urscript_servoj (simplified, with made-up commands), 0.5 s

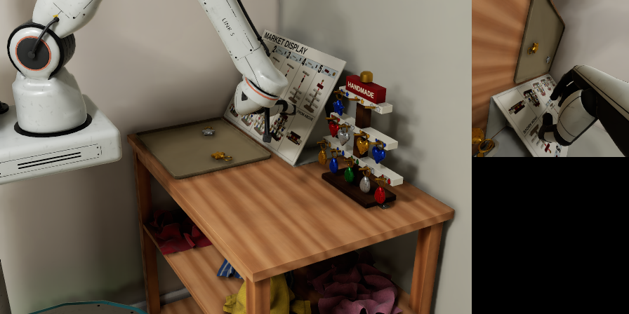R joints 28 38 114 -82 -80 -29, 630 -32 163, 84 34 -43, -45 88 -18, 21, tips 24 37 155, 24 96 156, 8 62 105, -14 57 94, -31 56 84. Torso joints 567. Camera -146 -1335 726, 41 81 -42, 89 -45 -1
servoj([0.4971, 0.6594, 1.9866, -1.4365, -1.3900, -0.5116])
rq_move(216)
set_thumb([0.024, 0.037, 0.155])
set_index([0.024, 0.096, 0.156])
set_middle([0.008, 0.062, 0.105])
set_ring([-0.014, 0.057, 0.094])
set_little([-0.031, 0.056, 0.084])
set_torso([0.567])

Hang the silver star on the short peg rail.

servoj([0.2040, 0.6214, 1.9707, -1.7213, -1.1985, -0.2217])
rq_move(215)
set_thumb([0.024, 0.036, 0.155])
set_ring([-0.014, 0.058, 0.093])
set_little([-0.030, 0.056, 0.084])
